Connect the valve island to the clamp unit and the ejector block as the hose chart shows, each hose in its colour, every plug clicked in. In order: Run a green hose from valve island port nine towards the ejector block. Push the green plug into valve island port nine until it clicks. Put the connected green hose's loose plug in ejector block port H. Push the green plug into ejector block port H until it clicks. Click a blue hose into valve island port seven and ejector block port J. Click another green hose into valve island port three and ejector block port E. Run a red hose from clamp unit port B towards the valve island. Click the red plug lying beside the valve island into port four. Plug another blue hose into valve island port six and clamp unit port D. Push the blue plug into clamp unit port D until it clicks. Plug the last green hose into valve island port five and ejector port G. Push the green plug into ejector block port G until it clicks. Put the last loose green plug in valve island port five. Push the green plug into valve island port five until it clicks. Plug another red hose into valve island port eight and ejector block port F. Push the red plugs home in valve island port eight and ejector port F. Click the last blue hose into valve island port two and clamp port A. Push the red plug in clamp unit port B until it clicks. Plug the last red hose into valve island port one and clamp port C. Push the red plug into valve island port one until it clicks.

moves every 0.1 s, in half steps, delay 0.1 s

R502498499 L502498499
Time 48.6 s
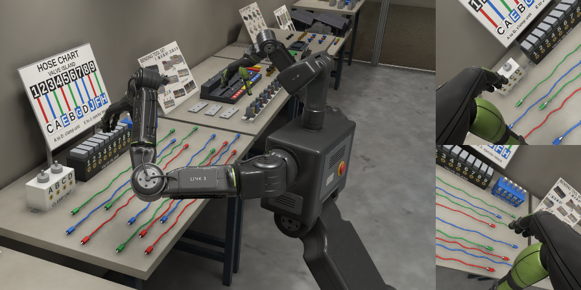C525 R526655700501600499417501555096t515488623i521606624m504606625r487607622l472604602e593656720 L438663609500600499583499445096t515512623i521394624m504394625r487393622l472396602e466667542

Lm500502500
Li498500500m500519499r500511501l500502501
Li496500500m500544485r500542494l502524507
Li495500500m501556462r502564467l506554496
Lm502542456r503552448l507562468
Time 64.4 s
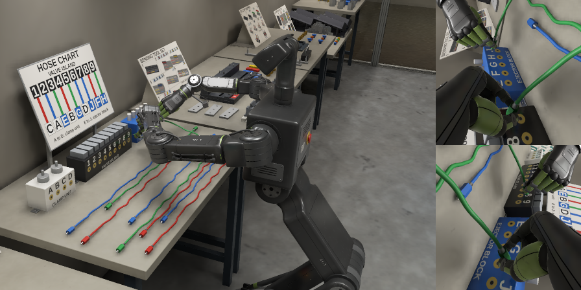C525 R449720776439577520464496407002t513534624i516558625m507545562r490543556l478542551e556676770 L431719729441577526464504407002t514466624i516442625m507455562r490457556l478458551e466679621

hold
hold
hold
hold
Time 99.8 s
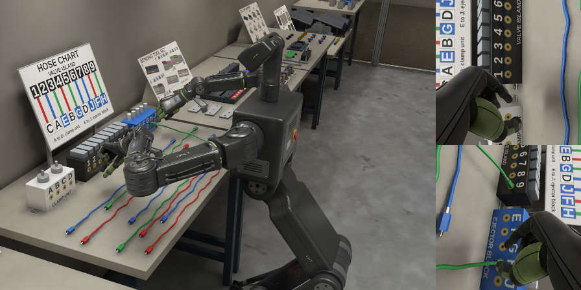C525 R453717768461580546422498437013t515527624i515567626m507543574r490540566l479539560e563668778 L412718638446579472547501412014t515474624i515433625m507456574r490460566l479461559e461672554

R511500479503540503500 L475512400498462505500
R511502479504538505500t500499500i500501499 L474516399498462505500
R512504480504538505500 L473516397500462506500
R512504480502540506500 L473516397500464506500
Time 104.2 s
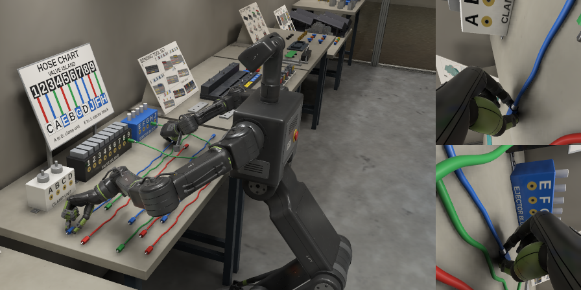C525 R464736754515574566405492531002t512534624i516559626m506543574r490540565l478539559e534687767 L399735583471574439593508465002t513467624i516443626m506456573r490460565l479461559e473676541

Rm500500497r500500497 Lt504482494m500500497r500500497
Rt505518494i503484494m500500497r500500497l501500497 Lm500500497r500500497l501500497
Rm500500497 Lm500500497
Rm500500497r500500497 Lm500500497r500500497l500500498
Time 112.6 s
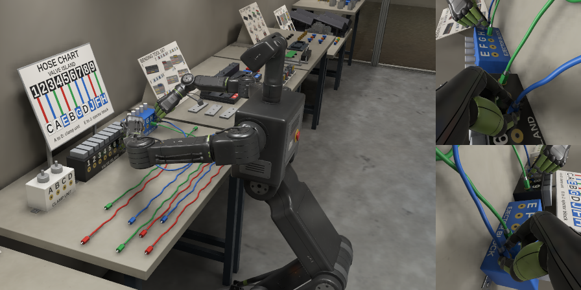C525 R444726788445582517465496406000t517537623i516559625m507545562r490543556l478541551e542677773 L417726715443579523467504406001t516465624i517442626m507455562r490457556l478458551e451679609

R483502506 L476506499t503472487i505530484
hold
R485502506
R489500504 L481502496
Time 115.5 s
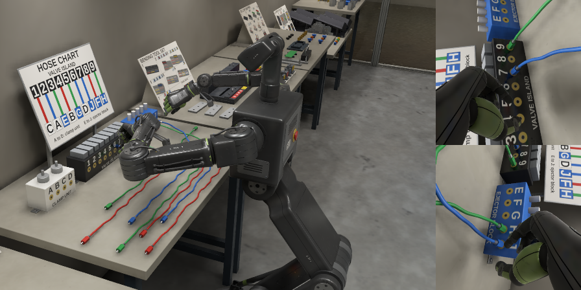C525 R459717788458579545425497434013t515527624i516567625m506543574r490541566l478540559e571667778 L420717686436577495514505401012t515473624i515434625m506457573r490459566l478460559e450680588

R529500497503538503500 L502500426499464503500e505502473
R530500499501536504500 L503502428500464500500e504500477
R530502501501536504500 L503504428501464502500
R530504501503538501500t500499500 L501506425499464503500t500501500
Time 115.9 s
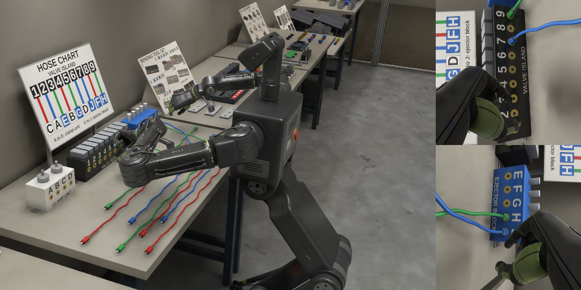C525 R466718788470577556410496456013t515527624i515567625m506543574r490541566l479539560e576667778 L421717670439576479539505408013t515473624i515433625m506457574r490460566l479461560e452681581

R530506499503538501500 L501506425499466503500
R528506500503538503500 L501510425500466500500
R529508502503538503500 L500512423500464500500
R530510501501536504500e492500501 L500512423499464503500e509504477
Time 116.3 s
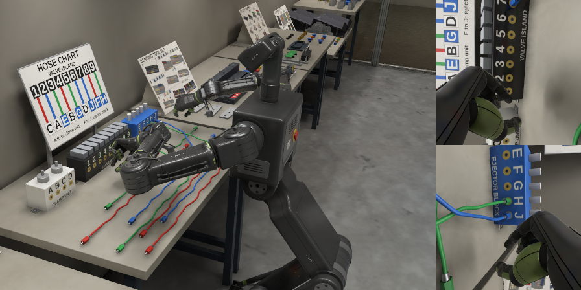C525 R473720789486576563402496483014t515526624i515567625m506543574r490541566l479539560e576668778 L421719654446576464561506421014t515474624i515433625m506457574r490460566l479461560e454683575

R530512501501536504500 L500514423499464503500e509502473
R530514501503536501500 L500516421499464503500
R532518500503536501500 L500518421498466501500
R530516501503536503500 L500518421500466500500
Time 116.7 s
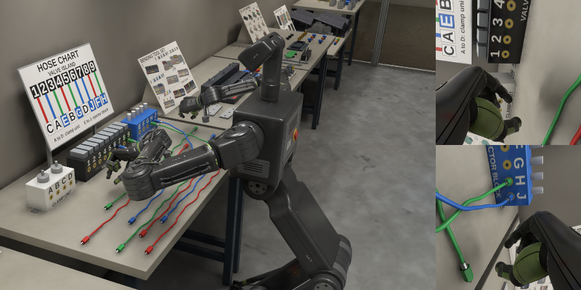C525 R480723790502575566401494509014t515526624i515567625m506543574r490541566l479539560e574669778 L421723637456575450579507440014t515474624i515433625m506457574r490460566l479461560e456685568

R526512501503532501500 L501514431501470502500
R523510500503528501500 L499512441499474503500
R520508501500520500500 L500508455498480501500
R513506499500514500500 L502504471500486500500
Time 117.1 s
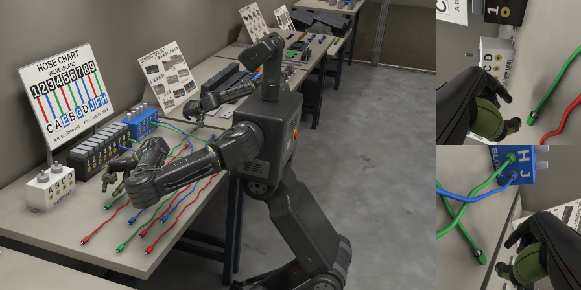C525 R486726791515574565405492531014t515526624i515567625m506543574r490541566l479539560e571671778 L421726622466574442590508457014t515474624i515433625m506457574r490460566l479461560e459686563

L502502484
hold
R502498499
hold
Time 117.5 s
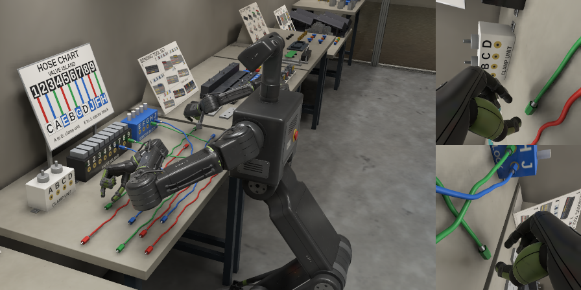C525 R487727791518574565407492535014t515526624i515567625m506543574r490541566l479539560e570671778 L422727620469574441592508461014t515474624i515433625m506457574r490460566l479461560e460686562

hold
hold
L500498500
R502498499
hold
L502500499
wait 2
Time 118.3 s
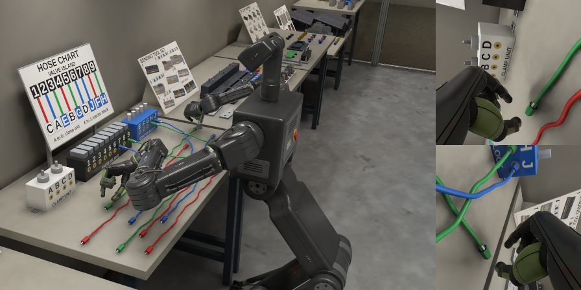C525 R487727791518574565407492535014t515526624i515567625m506543574r490541566l479539560e570671778 L421727620469574441592508461014t515474624i515433625m506457574r490460566l479461560e460687563

R500510496t500501500 L501510497t500499500i500501500
R502522493t500502500i500499500 L502522495500502500500e502502499
R500532494t501506499i501495499m500500499r500500499l500500499 L502532495t501494499i501505499m500500499r500500499l500500499
R500534494t500501500i500499500m500500501l500501500 L500534496500502500500t500499500i500501500m500500501r500500499
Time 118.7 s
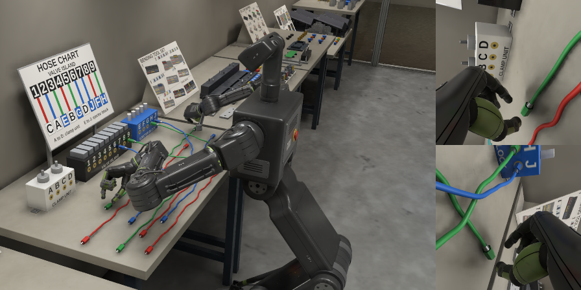C525 R487731791518574565407492535012t515528624i515567625m506543574r490541566l479539560e569673778 L422730620468574441592508461012t515473624i515434625m506457574r490460566l479461560e460687562

R500528496 L502530499500502500500r499500500
R501520497m500500501 L504520499m500500501r500500501
R501508497 L501510497l500500501
Rr500500501l500499500
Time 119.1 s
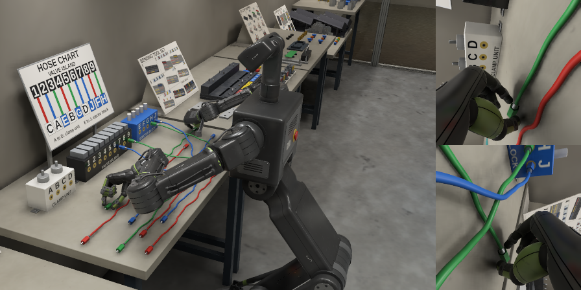C525 R487736790518574565407492535010t513529624i515566625m506543575r490541566l479540560e568674778 L422735620468574441591508460010t513471624i515435625m506457575r490460566l479461559e461689563

R502504499t503498501 Lt503502501
Rt503503501i500495500 Lt503497501i500505500
Lt503496501
Rt503505500 Lt503495500i500505500
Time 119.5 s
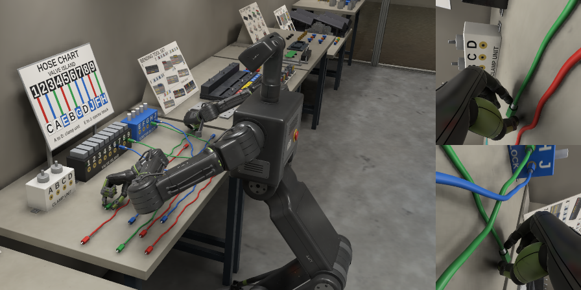C525 R487736790518574565407492535007t512530625i515563626m506543575r490541566l479539560e567674778 L422735620468574441591508460007t511469625i515438626m506457575r490460567l478461560e461689563

Rt503506500i501495500 Lt504494500i501505500
Rt503507500i501495500 Lt504493500i501505500
Rt503506500i500495500 Li501506500
Rt503505499i500496499r500500499 L501504497t504495498i501505498m500500499r500500499l500500499
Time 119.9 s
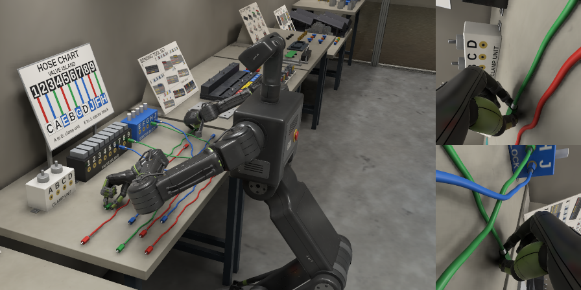C525 R487736790518574565407492535002t512534625i516559626m506543575r490541566l479539560e568674778 L422735620467574441591508460002t512466625i516441626m506457575r490460567l478461560e461689563

Rt504511496i501490496m500500497r500500498l500501498 Lt504489496i502511496m500500497r500500497l501499498
Rt505517493i503484493r500500497l501500497 Lt505483494i503517493l501500497
Rt505518493i503483493m500500497r500500497l501501497 Lt504483494i503518493m500500497r500500497l501499497
Rt505518494i503482493m500500497r500500497l501501497 Lt504483494i503518493m500500497r500500497
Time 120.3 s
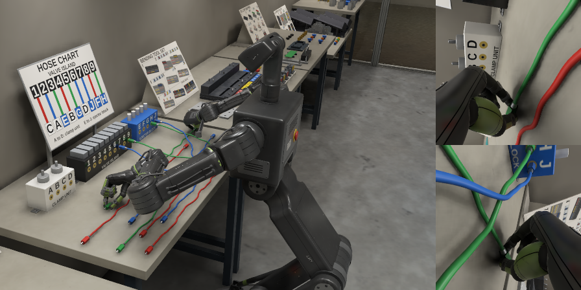C525 R487736790518574565407492535001t512535624i516558625m506543572r490540564l479539557e568674778 L421735620467574441591508460001t512465624i516441626m506457572r490460564l479461557e461689562

Rm500500497r500500497 Lm500500497r500500497l501500498
Rm500500497r500500497l500500498 Lm500500497r500500497l500500498
Rm500500497r500500497l500500498
Lm500500497r500500497l500500498
R502498499t505520493i504481492m500500497r500501497l500501498 L501502497t504481494i504520492m500500497l500499498
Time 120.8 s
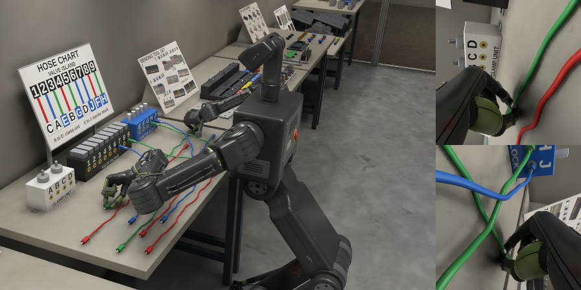C525 R487736790518574565407492535001t512535624i516558625m506544568r490540560l479540554e568674778 L421735620467574441591509460000t512464624i516441626m506456568r490460560l479460554e461689562

R500486500t505521492i504479491m500500497l500501498 L497490499t504480493i504522491m500500497r500499497l500499498
R496468500500498500500m500500497 L493476503499502498500m500500497l500499498
R494444496500494500500t504518494i500482493m500500497r499501498l500501498 L488454509499506498500t505480492i500522490m500499498
R496424489502490499500t505511497i497488496m500501498 L490432514500510500500t506486496i499516494m500499498r499499499l500499499
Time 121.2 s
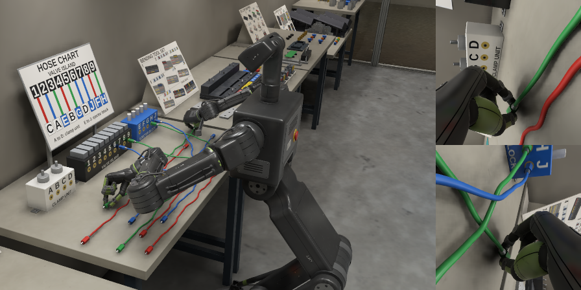C525 R486732790517574565406492534000t511537624i521557625m506544565r490541557l478541552e569673778 L420732620467574441591508459000t511464624i519442626m506456564r490459557l478459552e460687563

R505414474504480499500t506509498i497490497 L506420517500518500500t506491498i499510497l500499499e491462493
R513414461504472500500m500501499r500501499 L524416519498528501500i502510497m500499499r499499499e495458487
R519416454506466500500t505512497i501489496 L533414519498534501500t504489497r500498499e500460483
R518416452506464500500t503514496i502487495r500501500 L536416521498534501500e500460483
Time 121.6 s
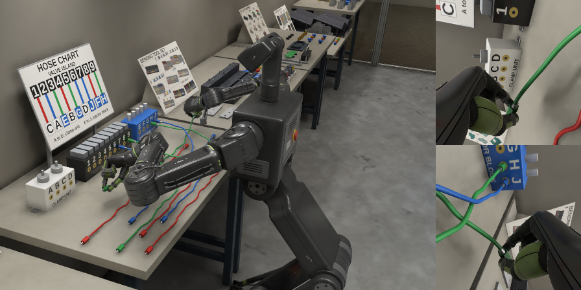C525 R486715785506572569402491518002t514535625i516559626m506545563r490542556l478542551e578667777 L422716625458573447583507445002t514466625i516442626m506455563r490458556l478458551e459679560

R518418452506464498500t501512496i502488496 L536420521498534501500t502487495i502513495
R519420454506464498500t500514495i502486495 L536418521498536501500t501489496i501510496
R519420454506464500500t500516494i502484494 L536418521498536501500t501487496i501512495
R516422453506464500500t501518494i503482493 L536420521498534501500t501488497i501511496
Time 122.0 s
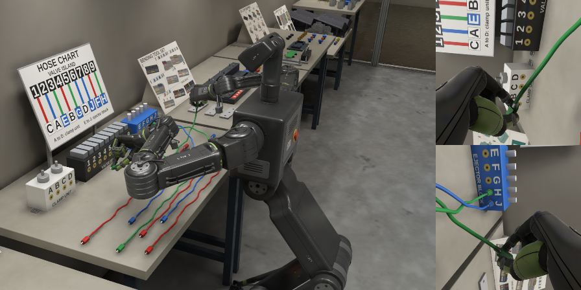C525 R489697775488569571401492490002t515535624i516559626m506545562r490543556l478542551e590663775 L429698630445572458566507425002t514465624i516442626m507455562r490457556l478458551e459671557

R513428455506464498500t502520493i504480492 L533426524497534499500t502490497i502510497
R505438457504464499500t502522492i504478491 L527436526497534499500
R491454460503462497500t502521492i502477490 L516454530499536498500t501487496i502513496
R478470465503462497500 L507470534499536498500t501486495i502515494
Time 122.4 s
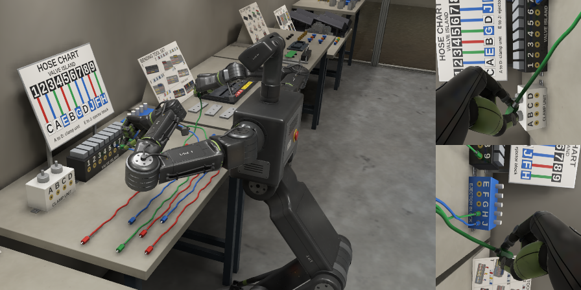C525 R490683765469566568407494464000t513537624i518559626m506545562r490543556l478542551e595662773 L435683637436572473544505410002t514465624i516441626m507455562r490457556l478458551e459665556

R461494470500464496500t504517494i503481492 L493492539499534498500t501488496i502513495e502498495
R447516473498464494500t503515495i503483494 L484510547499534498500t501486495i503515494e500502496
R431538477496464495500t502509497i501489496 L471534554501536497500t502483495i503517494e501516502
R422552481494464496500t502510497i500488496 L463552559501536497500t502481494i503519493e496534512
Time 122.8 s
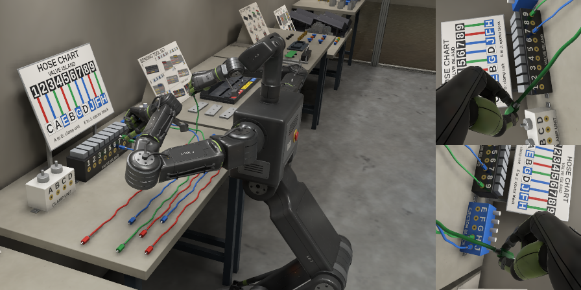C525 R481683759454568558420497440001t513536624i517559626m506545562r490543556l478542551e588662775 L433683647432572489520504402001t513465624i516442625m507455562r490457556l478458551e459665556

R417560485495466493500t503513496i502486495 L457564561500534496500t503479492i503521491e492538518
R417562485495466493500t503516495i503484494e422510515 L457566561500534496500t504478492
R416562483495466493500t504518494i503482493e421508511 L456566560501534497500i502521490
R419560484496466495500t504520493i503480492 L456568560501534497500
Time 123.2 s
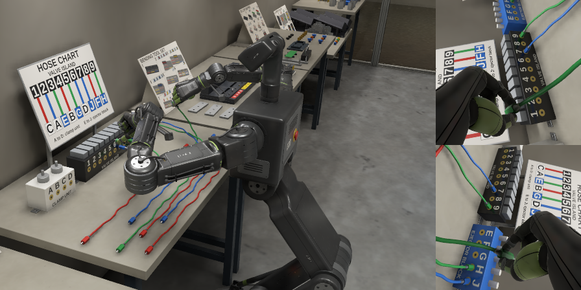C525 R462697755445572542438497422001t513535624i517558626m506545562r490543556l478542551e572664778 L424696661434575506495503400000t510464624i520443626m506455562r490457556l478458551e457672561

R419560484496466495500t504522492i503478491 L456568560501534497500
R421560483494468496500 L458566559501532497500t509481493
R430558486497474497500t505522492 L463562548499526498500t512481493i497519491
R443554492497480497500 L469558536499520498500t512484495i496516493
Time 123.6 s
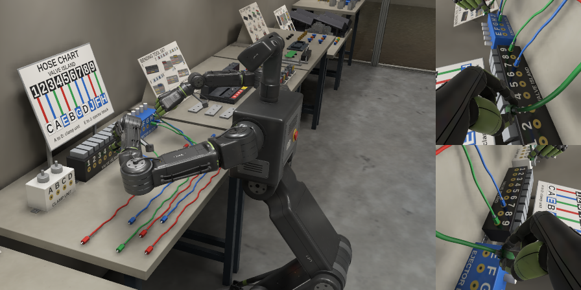C525 R445711751440576525457496410001t511536624i516558626m506545562r490543556l478542551e553670777 L414711674439576521471504404000t508462623i523445625m506455562r490457556l478458551e454678570

R464542496499488498500 L477544519t513486496i497515494
R481528501t505515495i502485494 L488532507500504500500t512486495i501512495
R494512500t505510497i501490496 L498514501t508486496i502510497
Lt502488496i501508497
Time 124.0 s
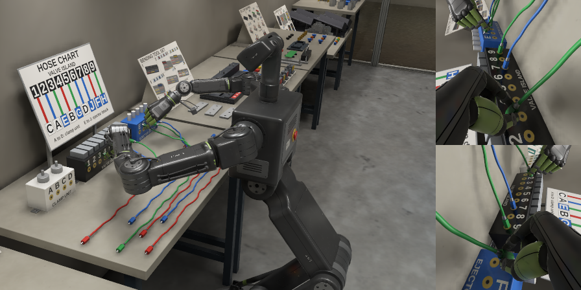C525 R437720751439577520464496407001t512535624i516558626m506545562r490543556l478542551e547674775 L410720679441577525465503407002t517466625i516442625m507455562r490457556l478458551e453681574

Lt499489497i501509497
R502498499i502490497 Lt498490497i501511496
hold
hold
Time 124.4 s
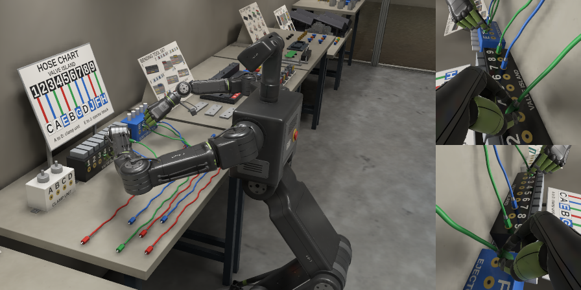C525 R437720751439577520464496407002t514534624i516558625m506545562r490543556l478542551e547674775 L410720679441577525465503407002t516465625i516441626m507455562r490457556l478458551e453681574

hold
hold
Rt501511497
hold
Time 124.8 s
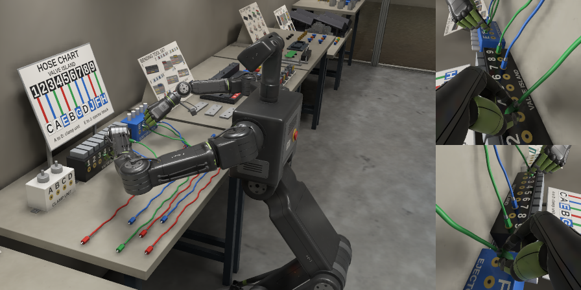C525 R437720751439577520464496407002t514534624i517558626m506545562r490543556l478542551e547674775 L410720679441577525465503407002t515465625i516442625m507455562r490457556l478458551e453681574

Lt500490497i502511497
R501500497499500498500 L500500500499500498500
R502502499498500494500 L500502500498500494500
R500506500495500487500 L498504501496500491500
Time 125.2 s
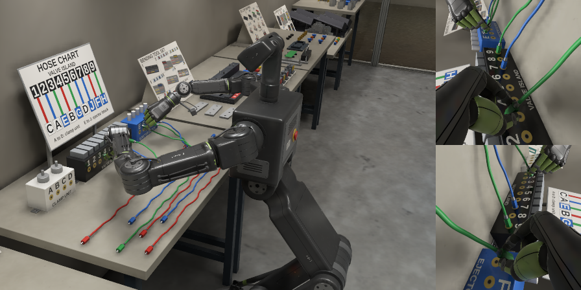C525 R437720751440577520464496407002t513535624i517558626m506545562r490543556l478542551e546674775 L410720679442577525465503407002t514465625i516441626m507455562r490457556l478458551e453681575

R498510501492500479500 L497508503496500484500
R498514501491500476500 L497510503495500481500
R499514503491500478500e462492489 L497512503493500481500
R501510502493500481500 L499508503494500485500
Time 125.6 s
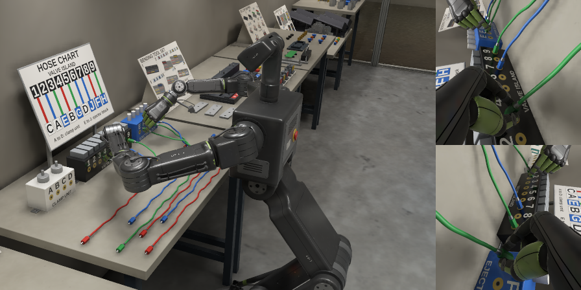C525 R437724752452587515463496407002t513535624i517558626m506545562r490543556l478542551e540674773 L409723680451585522465504406002t514465624i516441626m507455562r490457556l478458551e452680579

R500504500495500487500 L500506500496500491500t500490497
R501502497497500493500 L502502499498500494500
hold
hold
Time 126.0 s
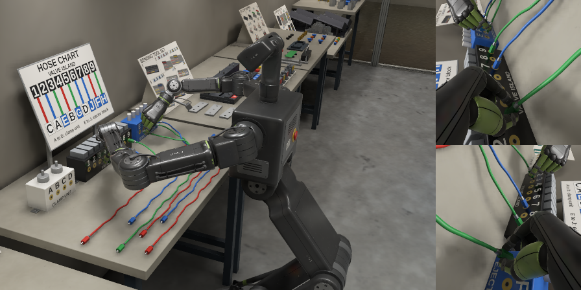C525 R437725752460591512463496407002t512535624i517558626m506545562r490543556l478542551e537673772 L409724680457588520465504406002t513465624i516441626m507455562r490457556l478458551e451681581

hold
hold
R502500499500504500500 L499500498500498500500
R499502498500508500500 L499504496
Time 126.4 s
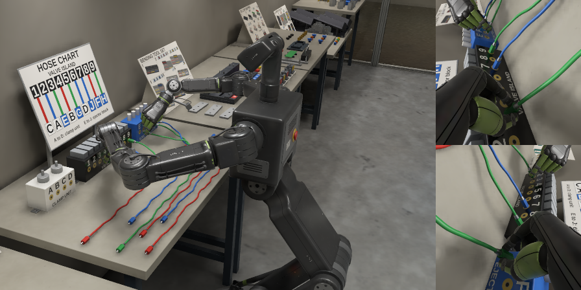C525 R437725752460591512463496407002t512535624i517558626m506545562r490543556l478542551e537673772 L409724680457588519465504406002t512465624i516441626m507455562r490457556l478458551e451681581

R499504496500512500500 L500508496500496500500
R498504494500514500500 L500508496500494500500
R499504496500512500500 L500506496500494500500
R499502498500508500500 L499504496
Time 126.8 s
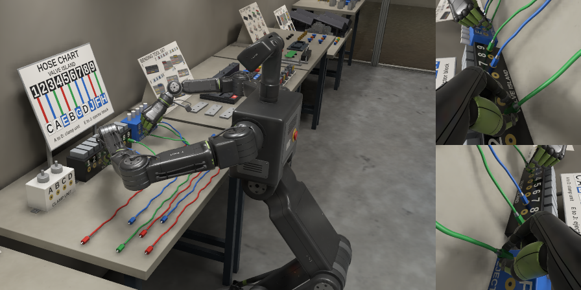C525 R437727752461591515455496411002t512535624i517558626m506545562r490543556l478542551e538673772 L409726680457588518469504405002t512465624i516441626m507455562r490457556l478458551e452681581

R496500500 L497500499500498500500
R492498501 L494498502
R490498502 L491496504
R490496502 L491496504
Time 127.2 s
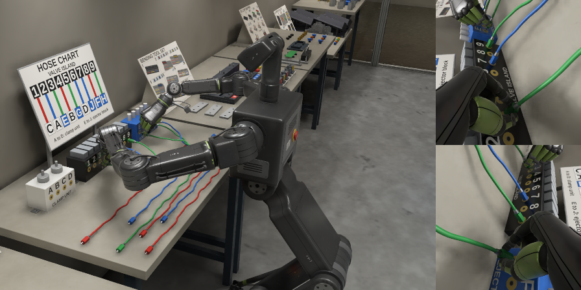C525 R435727752462591516453496412002t512535624i517558626m506545562r490543556l478542551e536673772 L407727680456588517470503405002t512465624i516441626m507455562r490457556l478458551e452681582

R492496501 L494496502
R496494500t503512497i501489496 L494496500t500489496i502512495
R494492500t502514496i501487495 L494496500t500487495i502514494
R494492500t502517495i502485494 L494496500t500484495i502516494
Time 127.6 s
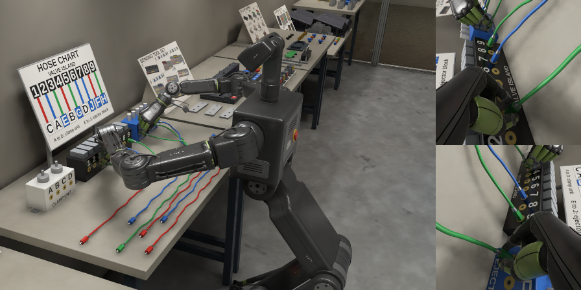C525 R434727752462591516453496412002t513534625i516558625m506545562r490543556l478542551e535674771 L406727680457588517470503405002t513466624i517443625m507455562r490457556l478458551e451682583

Rt502519493i502483493 L494496500t500481494i502517494
R496494501t502522492i503482492 Lt501479493i503518493
Rt503524491i504480491 Lt501477492i504521491
hold
